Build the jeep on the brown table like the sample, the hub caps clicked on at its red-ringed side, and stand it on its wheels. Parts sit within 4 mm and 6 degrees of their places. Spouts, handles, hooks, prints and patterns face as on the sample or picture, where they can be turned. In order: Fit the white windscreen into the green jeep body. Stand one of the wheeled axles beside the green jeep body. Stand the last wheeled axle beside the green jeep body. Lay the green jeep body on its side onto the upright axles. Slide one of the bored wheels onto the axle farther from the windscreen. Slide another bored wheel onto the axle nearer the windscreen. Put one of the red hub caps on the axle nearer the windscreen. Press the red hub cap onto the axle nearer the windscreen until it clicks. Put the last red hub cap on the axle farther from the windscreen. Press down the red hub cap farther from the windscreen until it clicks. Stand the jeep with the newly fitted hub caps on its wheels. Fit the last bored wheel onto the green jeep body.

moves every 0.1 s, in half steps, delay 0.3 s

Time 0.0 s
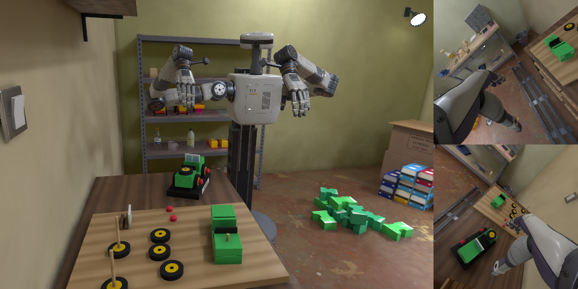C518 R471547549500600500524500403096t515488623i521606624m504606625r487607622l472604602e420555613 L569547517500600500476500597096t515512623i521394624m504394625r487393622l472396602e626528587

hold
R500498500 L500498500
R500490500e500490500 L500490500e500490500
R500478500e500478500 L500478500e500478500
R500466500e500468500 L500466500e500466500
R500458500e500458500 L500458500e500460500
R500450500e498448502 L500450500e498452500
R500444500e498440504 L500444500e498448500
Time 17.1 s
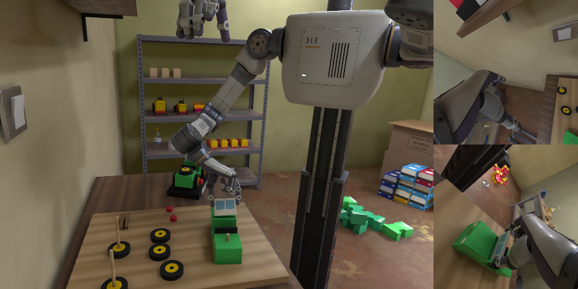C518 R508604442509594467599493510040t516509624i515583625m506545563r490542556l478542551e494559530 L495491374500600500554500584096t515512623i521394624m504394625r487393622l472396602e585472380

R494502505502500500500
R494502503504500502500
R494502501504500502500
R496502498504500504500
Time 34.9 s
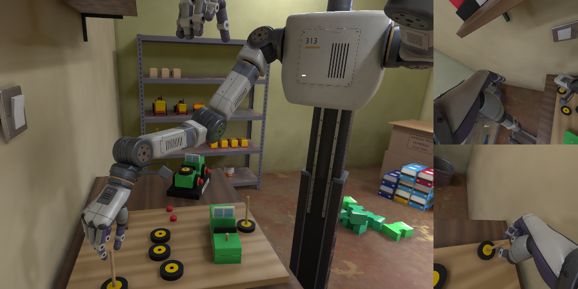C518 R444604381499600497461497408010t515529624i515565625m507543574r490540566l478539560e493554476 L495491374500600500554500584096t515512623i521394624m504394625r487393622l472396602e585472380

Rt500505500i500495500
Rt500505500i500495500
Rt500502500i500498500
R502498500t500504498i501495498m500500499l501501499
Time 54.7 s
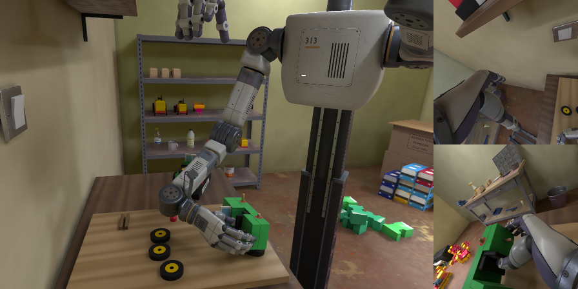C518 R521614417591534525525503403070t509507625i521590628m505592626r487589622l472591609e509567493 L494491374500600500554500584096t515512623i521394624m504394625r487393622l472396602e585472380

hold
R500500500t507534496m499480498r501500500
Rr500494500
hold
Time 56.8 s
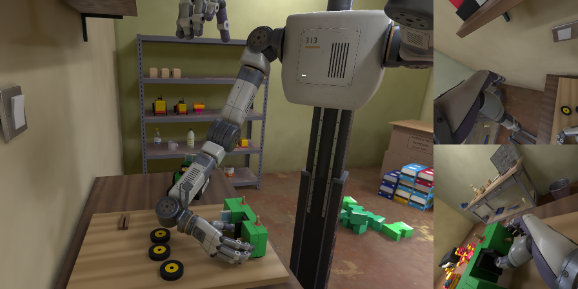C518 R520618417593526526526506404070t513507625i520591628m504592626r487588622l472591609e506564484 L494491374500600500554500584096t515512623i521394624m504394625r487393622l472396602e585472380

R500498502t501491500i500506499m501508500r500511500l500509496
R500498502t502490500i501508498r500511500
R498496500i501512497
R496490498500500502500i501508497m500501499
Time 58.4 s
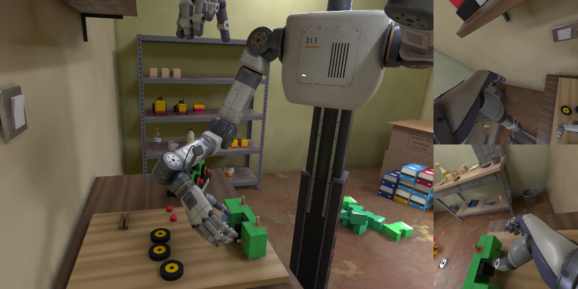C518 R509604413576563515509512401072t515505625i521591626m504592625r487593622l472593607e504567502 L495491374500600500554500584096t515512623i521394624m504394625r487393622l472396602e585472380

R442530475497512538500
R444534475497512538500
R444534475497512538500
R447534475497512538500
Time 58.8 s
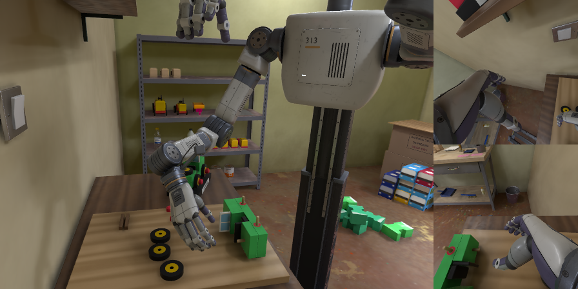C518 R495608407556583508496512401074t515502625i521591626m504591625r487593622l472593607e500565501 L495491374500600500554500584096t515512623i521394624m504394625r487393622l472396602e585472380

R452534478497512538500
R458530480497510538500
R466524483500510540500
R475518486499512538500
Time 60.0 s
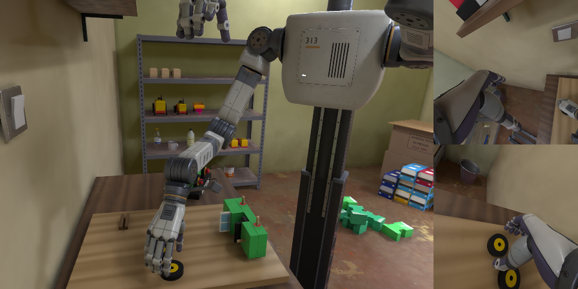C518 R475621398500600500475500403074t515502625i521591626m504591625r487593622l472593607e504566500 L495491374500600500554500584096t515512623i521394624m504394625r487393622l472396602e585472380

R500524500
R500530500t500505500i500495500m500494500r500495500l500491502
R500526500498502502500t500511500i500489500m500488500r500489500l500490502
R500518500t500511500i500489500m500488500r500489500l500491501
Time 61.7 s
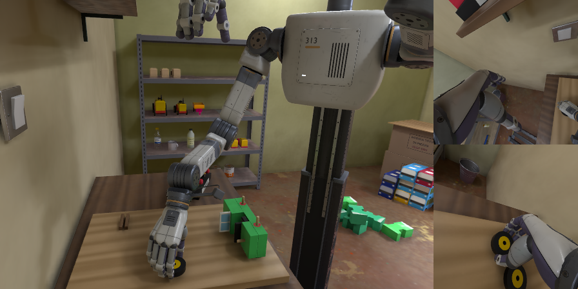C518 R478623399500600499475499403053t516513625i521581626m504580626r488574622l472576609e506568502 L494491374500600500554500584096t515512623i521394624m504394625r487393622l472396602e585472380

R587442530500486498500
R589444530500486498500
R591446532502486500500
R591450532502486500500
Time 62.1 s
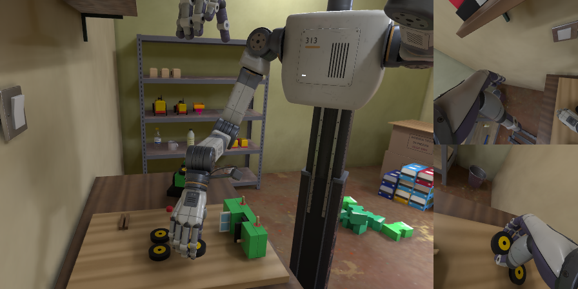C518 R491613403499600500482500402053t516512625i521581626m504580626r488573622l472576609e509569508 L495491374500600500554500584096t515512623i521394624m504394625r487393622l472396602e585472380

R589454532500486500500
R581464529500486498500
R568474524502488498500
R550486518502490498500t500517498
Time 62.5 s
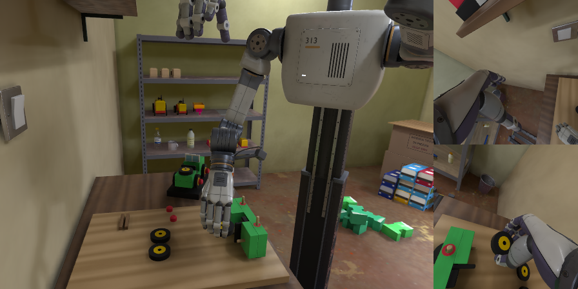C518 R511601410499600500493500400053t516512625i521581626m504580626r488573622l472576609e514571516 L495491374500600500554500584096t515512623i521394624m504394625r487393622l472396602e585472380

R531494509500492500500
hold
R504502502
hold
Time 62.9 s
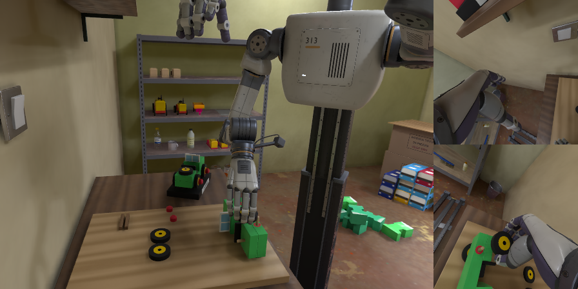C518 R523596415500600500500500400053t516512625i521581626m504580626r488573622l472576609e516571517 L495491374500600500554500584096t515512623i521394624m504394625r487393622l472396602e585472380

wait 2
R504500504
R511500511
R522502520
R528502526498500500500
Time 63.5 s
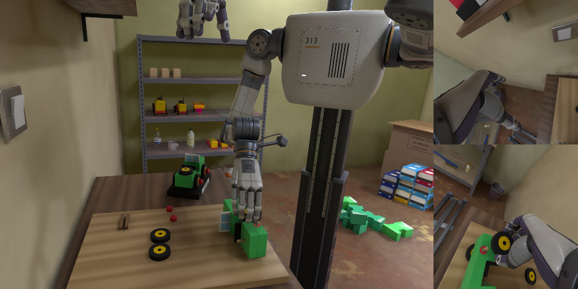C518 R524596415500600500502500400053t515512625i521581626m504580626r488573622l472576609e516571518 L495491374500600500554500584096t515512623i521394624m504394625r487393622l472396602e585472380

R526502524
R520504518
R509508509
R502510502
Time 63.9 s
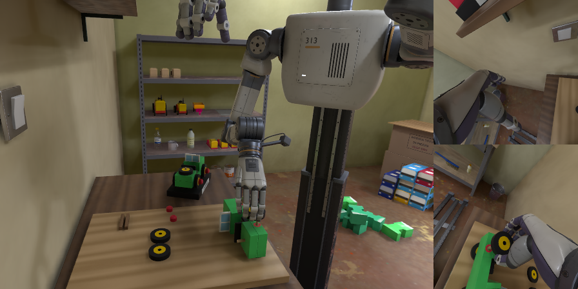C518 R529597419500600499502499400053t515512625i521581626m504580626r488573622l472576609e519571523 L495491374500600500554500584096t515512623i521394624m504394625r487393622l472396602e585472380

R500514498
R500520500
R500528500
R500534500
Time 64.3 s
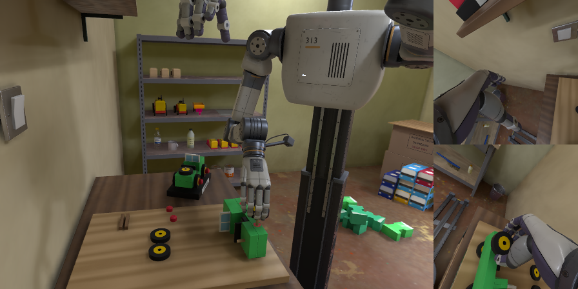C518 R530598421500600499502499400053t515512625i521581626m504580626r488573622l472576609e520571525 L495491374500600500554500584096t515512623i521394624m504394625r487393622l472396602e585472380

R500532500
R500522500e511502507
R498512500
hold
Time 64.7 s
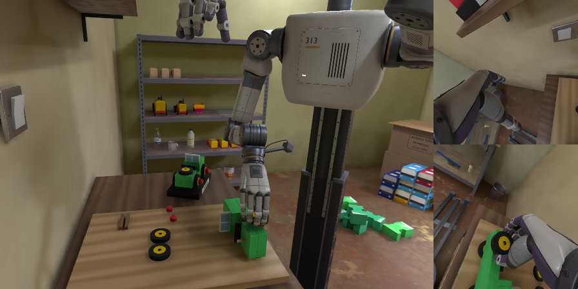C518 R531604421500600499502499400053t515512625i521581626m504580626r488573622l472576609e521571526 L495491374500600500554500584096t515512623i521394624m504394625r487393622l472396602e585472380

R500500500
hold
hold
Rt500509499i500495499m500496499
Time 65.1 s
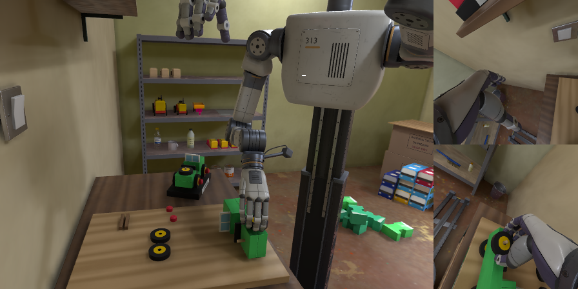C518 R530606421500600499502499400053t515512625i521581626m504580626r488573622l472576609e522571526 L495491374500600500554500584096t515512623i521394624m504394625r487393622l472396602e585472380

R500502500t500501500i500500501m500499500
R500500500t500498500i500502500m500502500r500502500l500502500
R500498500t500496500i500504500m500504500r500505500l500505500
R494490501t500490500i500510500m500511500r500515500l500513500
R484482499i500510500r500515500l500515499
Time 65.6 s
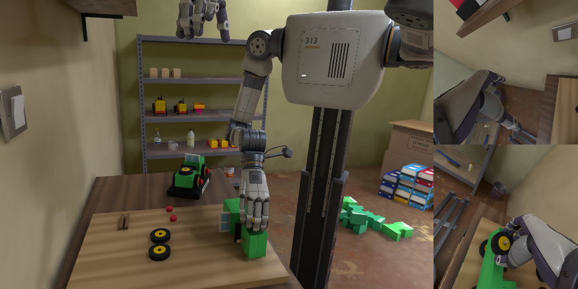C518 R530606421500600499502499400055t515511625i521582626m504581626r488573622l472576609e522571526 L495491374500600500554500584096t515512623i521394624m504394625r487393622l472396602e585472380

R458478498500504500500t500494500i500505500r500512499
R431482494500508500500t500499499
R403494493500516500500t500501500l500502499
R387510490500520500500r500501500
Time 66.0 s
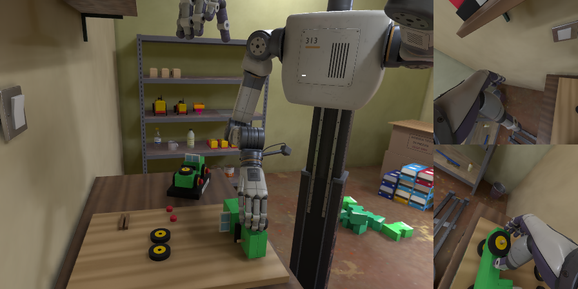C518 R528604421500600499501499400074t515502625i521592626m504591626r487588622l472591609e521571526 L495491374500600500554500584096t515512623i521394624m504394625r487393622l472396602e585472380

R380522489500522500500i500500499
R382532487500524500500
R384538486500524500500
R386542486500524500500
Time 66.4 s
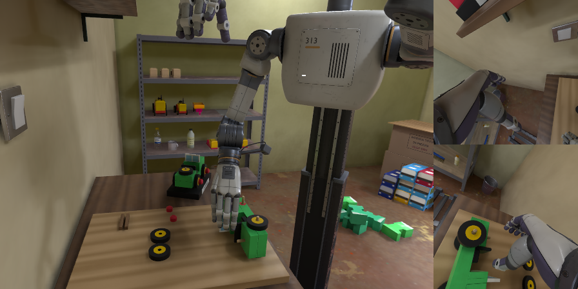C518 R506604419500600499489499401074t515502625i521591626m504592626r487592621l473590609e512569525 L494491374500600500554500584096t515512623i521394624m504394625r487393622l472396602e585472380

R388544488500524500500
R391544490500524500500
R401542493500522502500
R415536494500522502500
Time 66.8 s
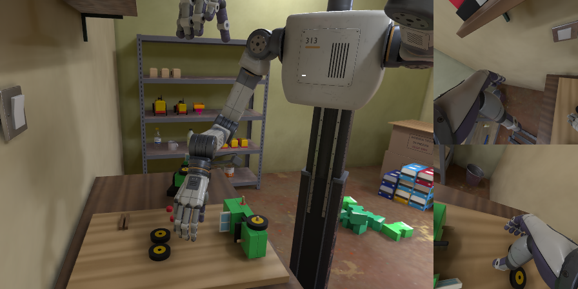C518 R483612416501600499472500404074t515502625i521591625m504592626r487592621l473590609e507568520 L495491374500600500554500584096t515512623i521394624m504394625r487393622l472396602e585472380

R441528495500518502500
R466520499500514500500
R486510501
R496504500
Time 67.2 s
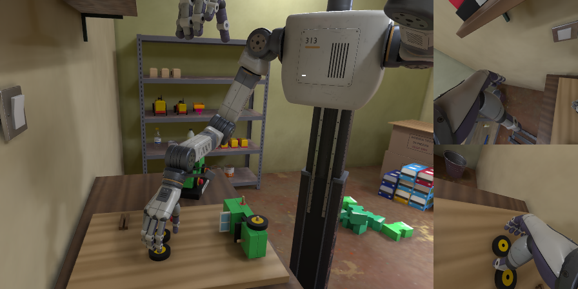C518 R467619415501600500460500409074t515502625i521592625m504592626r487592621l473590609e504567515 L494491374500600500554500584096t515512623i521394624m504394625r487393622l472396602e585472380

R500500500500500502500
hold
hold
R500506500
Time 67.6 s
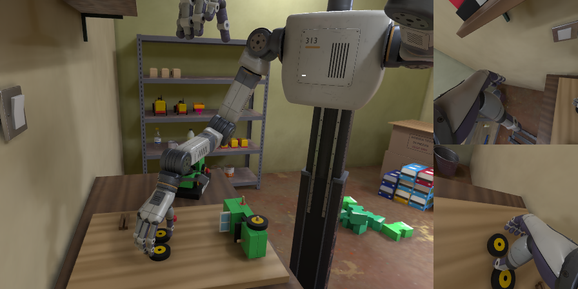C518 R464621415500600500456500410074t515502625i521592625m504592626r487592621l473590609e504567513 L495491374500600500554500584096t515512623i521394624m504394625r487393622l472396602e585472380

R500512500
R500522500
R500530498t500504500i500493501m500494500r500494500l500496500
R500528498t500510500i500487501m500488500r500487500l500490500
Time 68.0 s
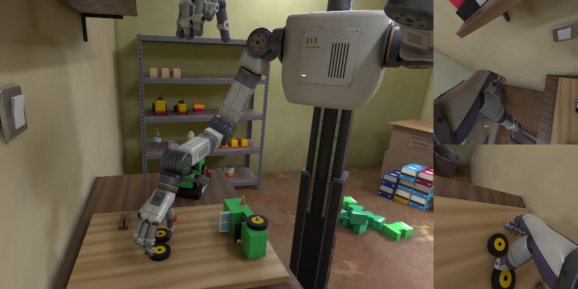C518 R464622415500600500456500410074t515502625i521592625m504592626r487592621l473590609e504567513 L495491374500600500554500584096t515512623i521394624m504394625r487393622l472396602e585472380

R500520500t500510500i500488500m500488500r500488500
Rt500510500i500496500m500495500r500495500
Rt500499500r500495500l499498499
Rt500505499i500496499m500499499
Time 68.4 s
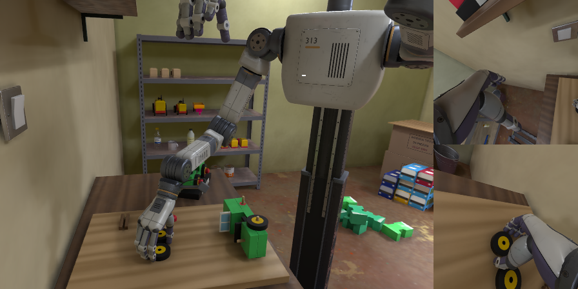C518 R464627415500600500456500410057t515510625i521581626m504581626r487581621l473580610e505568512 L495491374500600500554500584096t515512623i521394624m504394625r487393622l472396602e585472380

R500502500t501511499i499491499m500496499
Rt501516499i499490499m500496499
R502498500t501515499
R504490502t501517498i500488499m501493499r500497500l500497500
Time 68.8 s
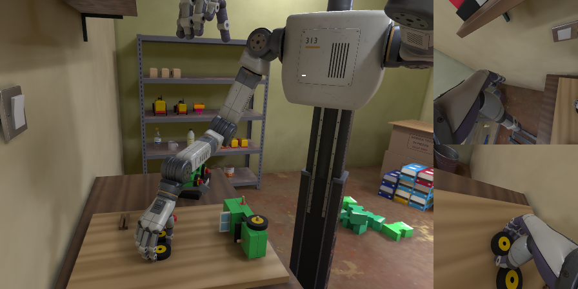C518 R464628415500600500456500410054t515511624i521580625m504580625r487576621l472578609e505568512 L495491374500600500554500584096t515512623i521394624m504394625r487393622l472396602e585472380

R511480505t501517498i500487499r500496500
R527462514500496500500
R548450524500488500500
R567438534500480500500
R582436543500472500500
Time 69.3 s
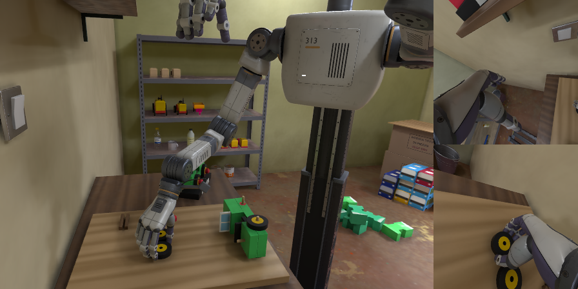C518 R465626415500600500456500410053t515512625i521580626m504580625r487574621l472576609e506568513 L495491374500600500554500584096t515512623i521394624m504394625r487393622l472396602e585472380

R589436548500468500500
R593440550500468498500
R595446550502468498500
R597450551502468498500
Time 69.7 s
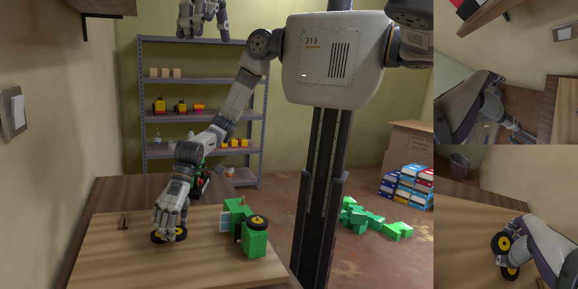C518 R479613423499600500469499405053t515512625i521580626m504579625r487572621l472575609e506566528 L495491374500600500554500584096t515512623i521394624m504394625r487393622l472396602e585472380

R597454553502468500500e501478556
R597458553500468500500e503478554
R591468548500466498500e500478544
R578476541500468498500e493480535
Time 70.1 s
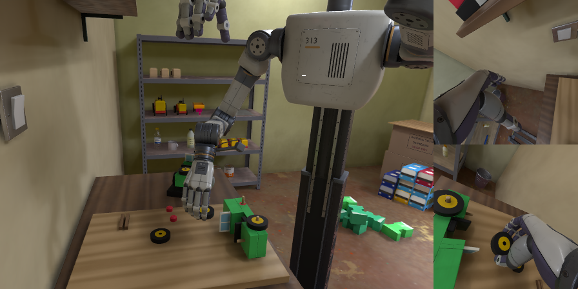C518 R498602433500600500491500400053t515512625i521580626m504579625r487572621l472575609e506562540 L495491374500600500554500584096t515512623i521394624m504394625r487393622l472396602e585472380

R555488529502474498500
R534498519502482500500
R515502507
R504502502500496498500
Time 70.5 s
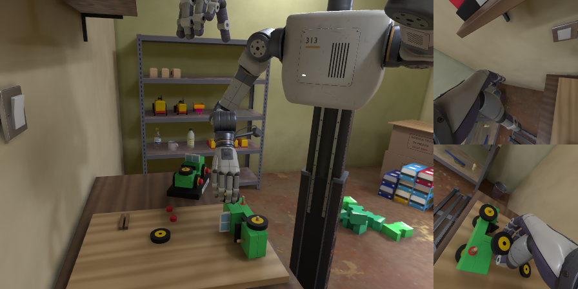C518 R515596442500600500513500401053t515512625i521580626m504579625r487572621l472575609e505558547 L495491374500600500554500584096t515512623i521394624m504394625r487393622l472396602e585472380

R500500500
hold
hold
R505500506
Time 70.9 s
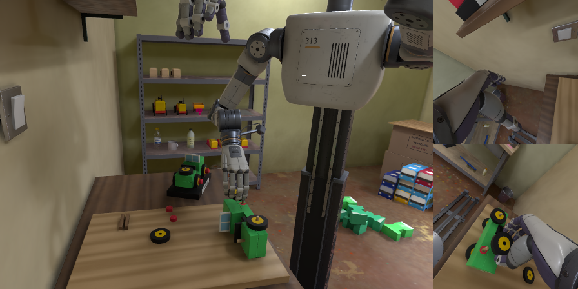C518 R518596444500600500519500402053t515512625i521580626m504579625r487572621l472575609e504557548 L495491374500600500554500584096t515512623i521394624m504394625r487393622l472396602e585472380

R511502511
R518504522
R523504530500500498500
R521502528
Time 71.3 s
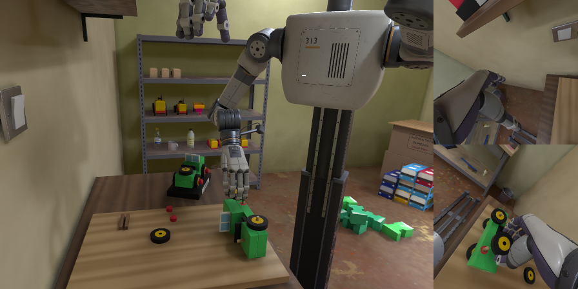C518 R518596444500600500519500402053t515512625i521580626m504579625r487572621l472575609e504557548 L494491374500600500554500584096t515512623i521394624m504394625r487393622l472396602e585472380

R516502519
R507506509
R502512502
R500516500
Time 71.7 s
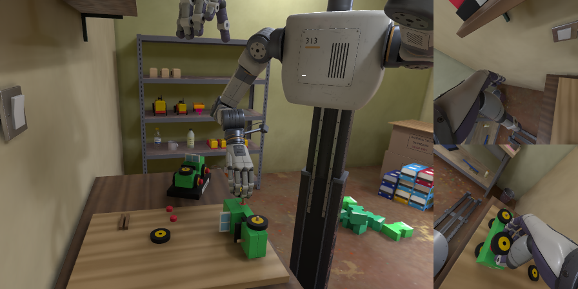C518 R523597450501600500519499402053t515512625i521580626m504579625r487572621l472575609e507554554 L495491374500600500554500584096t515512623i521394624m504394625r487393622l472396602e585472380

R500518500
R500526500
R500534500
R500532500
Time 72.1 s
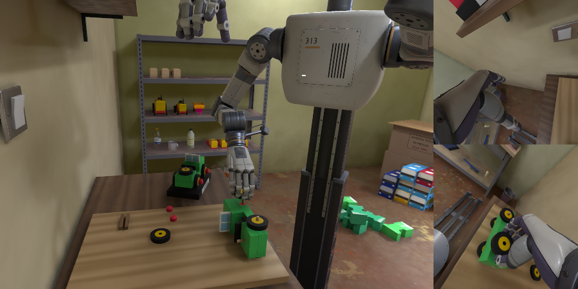C518 R523599450501600500519500402053t515512625i521580626m504579625r487572621l472575609e507554555 L495491374500600500554500584096t515512623i521394624m504394625r487393622l472396602e585472380

R500522500
R500512500
hold
Rt502518497m500494499
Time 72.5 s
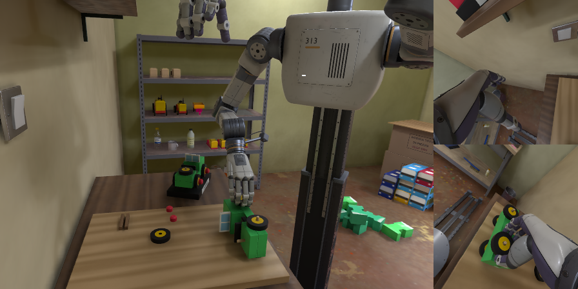C518 R523605450501600500519500402053t515512625i521580626m504579625r487572621l472575609e509555555 L495491374500600500554500584096t515512623i521394624m504394625r487393622l472396602e585472380

hold
hold
Rt501509500i500494500m500497500
R500502500t499500500i500499500m501500500
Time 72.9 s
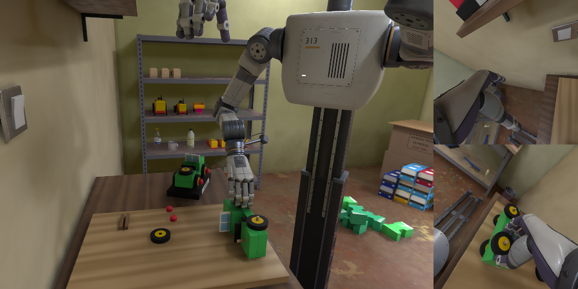C518 R523606450501600500519500402053t516512624i521580626m504579625r487572621l472575609e509555555 L495491374500600500554500584096t515512623i521394624m504394625r487393622l472396602e585472380

R500500500t499498500i500502500m500502500r500502500l500502500
R500498500t500496500i500504500m500504500r500505500l500505500
R496490500t500491500i500510500m500511500r500515500l500513500
R488482499i500510500r500516500l501514499
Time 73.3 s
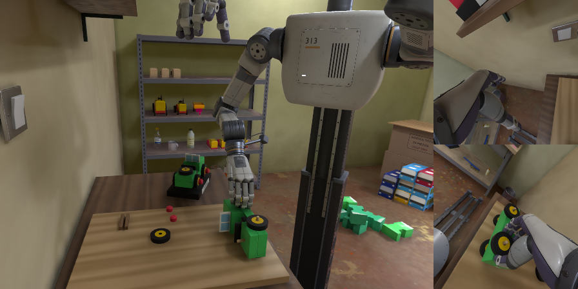C518 R523606450501600500519500402055t515510624i522581626m504580626r487572621l472575609e509555555 L495491374500600500554500584096t515512623i521394624m504394625r487393622l472396602e585472380

R468476499500504500500t500495500i499506500r500513500
R444476501500508500500t500508500i499496500m500493500r500492500l500497501
R418486503498514500500t500513500i500491499m500488500l500485501
R402502507498518500500t500512500i500491500m500488500r500488500e473472514
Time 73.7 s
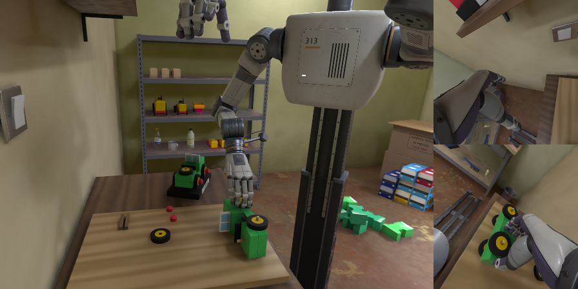C518 R520603450501600500518500402075t515502624i521592626m504591626r487589622l473590608e507554555 L495491374500600500554500584096t515512623i521394624m504394625r487393622l472396602e585472380

R395518512498520500500t500511500i500490500m500489500e479474516
R395528516498520500500t500508500i500489500m500494500r500495500e481478514
R397536517498520502500t500502500i500495500m500496500
R399544519498520502500i500498500
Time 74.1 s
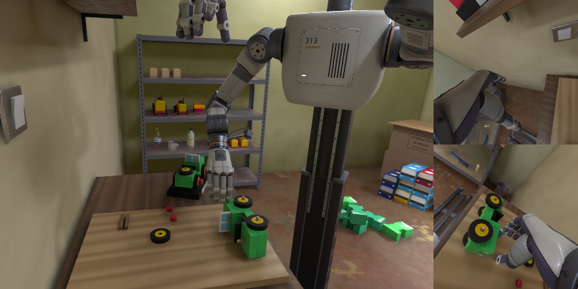C518 R502603451501600499507499400049t515515625i521581626m504577626r487577622l473576609e501549557 L494491374500600500554500584096t515512623i521394624m504394625r487393622l472396602e585472380

R403548519496520502500t500504499i500497499m500497499
R407552518496520502500t500503500i500498500m500499500
R421548517498520502500t500505499i500496499m500498499
R435544516498520500500t499500500i500500501m500501500
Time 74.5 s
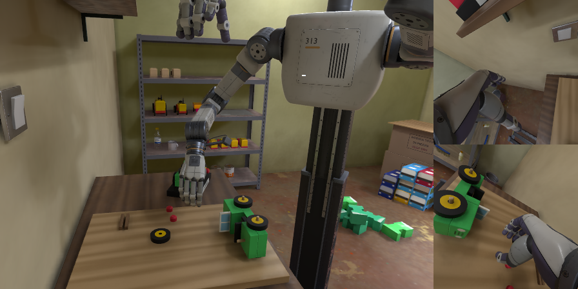C518 R485610454501600497495497400041t515518625i521575626m504573626r487573622l473575609e498546558 L495491374500600500554500584096t515512623i521394624m504394625r487393622l472396602e585472380

R457534510498518500500t500499500i500501500
R474522504498512502500i500501500
R490512501
R498504500
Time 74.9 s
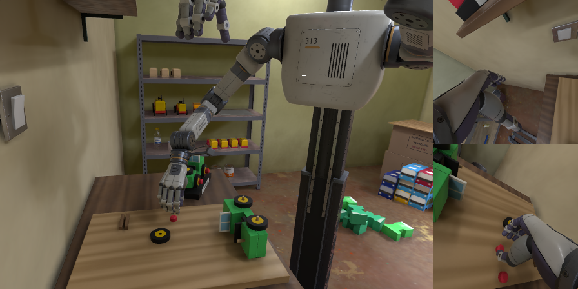C518 R469620457500600495480495402036t515522624i521573626m504573625r487573622l473575609e498547557 L494491374500600500554500584096t515512623i521394624m504394625r487393622l472396602e585472380

hold
hold
R500506500500502500500
R500512500
R500522498
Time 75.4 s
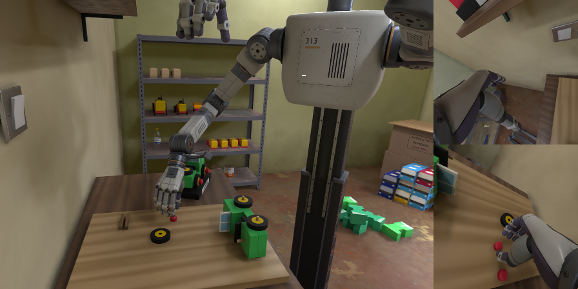C518 R467621458499600495478495403037t515521624i521572625m504573625r487573622l473575609e499548556 L495491374500600500554500584096t515512623i521394624m504394625r487393622l472396602e585472380

R500530498t500504500i500495500m500495500r500494500l500496500
R500528498
R500518500t500504500i500495500m500495500r500494500l500496500
R500508500t500504500i500495500m500495500r500494500l500495500
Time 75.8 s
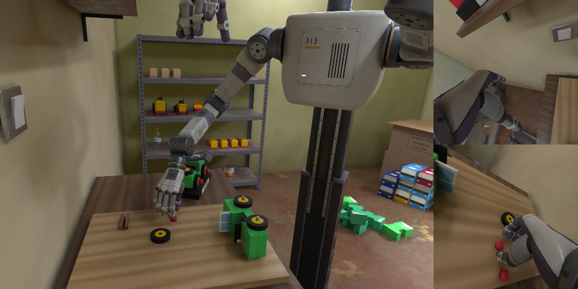C518 R467623457499600495477495403037t515521624i521572625m504573625r487573622l473575609e499549556 L495491374500600500554500584096t515512623i521394624m504394625r487393622l472396602e585472380

R500504500i500495500m500495500r500494500l500495500
Rt500503500i500495500m500495500r500494500l500495500
Rt500504500i500495500m500495500r500494500l500495500
Ri500495500m500495500r500494500l500495500
